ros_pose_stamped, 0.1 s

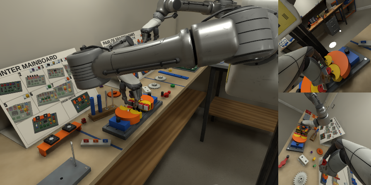R 585 -244 244, 0 0 -100, 45 89 0, 11, tips 15 31 134, 17 68 135, 7 49 68, -11 46 61. L 498 84 76, -1 0 -100, 99 -11 -1, 22, tips 14 -25 134, 17 -77 136, 7 -48 78, -11 -44 71. Base. Camera 44 745 533, 47 -76 -45, -85 -52 0
right_pose: {position: {x: 0.5851, y: -0.2445, z: 0.2444}, orientation: {x: -0.232, y: -0.973, z: 0.001, w: 0.001}}
right_gripper: {position: 0.0109}
right_thumb: {thumb_x: 0.0154, thumb_y: 0.0310, thumb_z: 0.1337}
right_index: {index_x: 0.0167, index_y: 0.0676, index_z: 0.1351}
right_middle: {middle_x: 0.0075, middle_y: 0.0487, middle_z: 0.0683}
right_ring: {ring_x: -0.0108, ring_y: 0.0455, ring_z: 0.0609}
left_pose: {position: {x: 0.4977, y: 0.0836, z: 0.0756}, orientation: {x: -0.744, y: -0.668, z: 0.004, w: 0.006}}
left_gripper: {position: 0.0218}
left_thumb: {thumb_x: 0.0143, thumb_y: -0.0246, thumb_z: 0.1339}
left_index: {index_x: 0.0165, index_y: -0.0773, index_z: 0.1358}
left_middle: {middle_x: 0.0068, middle_y: -0.0478, middle_z: 0.0776}
left_ring: {ring_x: -0.0106, ring_y: -0.0437, ring_z: 0.0713}
base: {forward: 0.0000, left: 0.0000, turn_left: 0.000}

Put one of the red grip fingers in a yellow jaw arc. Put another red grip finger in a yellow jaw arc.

right_pose: {position: {x: 0.5693, y: -0.1984, z: 0.2262}, orientation: {x: -0.090, y: -0.996, z: 0.000, w: 0.001}}
right_gripper: {position: 0.0000}
right_thumb: {thumb_x: 0.0161, thumb_y: 0.0388, thumb_z: 0.1323}
right_index: {index_x: 0.0176, index_y: 0.0612, index_z: 0.1336}
right_middle: {middle_x: 0.0074, middle_y: 0.0487, middle_z: 0.0682}
right_ring: {ring_x: -0.0108, ring_y: 0.0455, ring_z: 0.0608}
left_pose: {position: {x: 0.4982, y: 0.0840, z: 0.0753}, orientation: {x: -0.744, y: -0.668, z: 0.005, w: 0.005}}
left_gripper: {position: 0.0220}
left_thumb: {thumb_x: 0.0142, thumb_y: -0.0238, thumb_z: 0.1338}
left_index: {index_x: 0.0156, index_y: -0.0765, index_z: 0.1357}
left_middle: {middle_x: 0.0066, middle_y: -0.0477, middle_z: 0.0790}
left_ring: {ring_x: -0.0106, ring_y: -0.0437, ring_z: 0.0714}
